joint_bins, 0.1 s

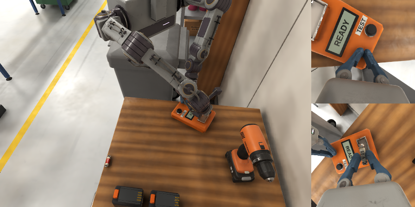R joints 104 11 34 62 7 -50 76, 494 -75 108, -9 52 -85, 98 18 0, 11. L joints 110 -10 35 99 8 9 133, 370 -60 49, 23 -45 -86, -89 -46 0, 0. Torso joints 555. Base. Camera 758 -572 791, -49 41 -77, 65 76 -1

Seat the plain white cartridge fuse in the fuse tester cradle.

122 124 127 121 127 127 126 1 128 128 128 128 128 128 128 0 128 128 128 128
